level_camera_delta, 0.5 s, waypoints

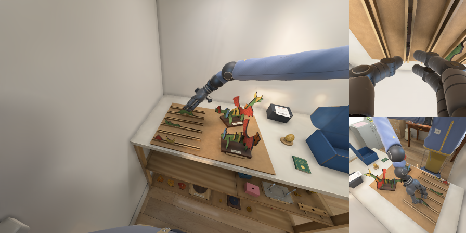R 90 480 689, -59 79 17, -28 -1 -96, 19, tips 0 -21 176, 15 20 178, -15 20 178. Base. Camera 580, 0 64 77, 100 0 0

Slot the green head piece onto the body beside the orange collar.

R502542500501500501501t500499500i500501500m500501500 B500500500
